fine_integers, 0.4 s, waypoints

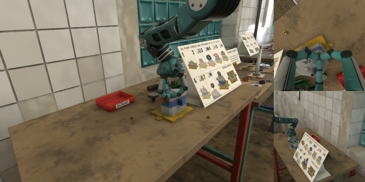R 542 -81 89, 0 0 -100, 79 61 0, 6, tips 0 -12 135, 10 6 135, -10 6 135. Base. Camera 101 353 346, 79 -51 -34, -56 -83 -8
54193,-8092,8877,13917,28163,1,631,0,-1165,13532,1010,583,13500,-958,553,13503,0,0,0

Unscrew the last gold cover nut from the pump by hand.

54298,-8080,8862,6859,30672,14,0,0,-877,13281,514,286,13122,-443,244,13096,-4,0,0
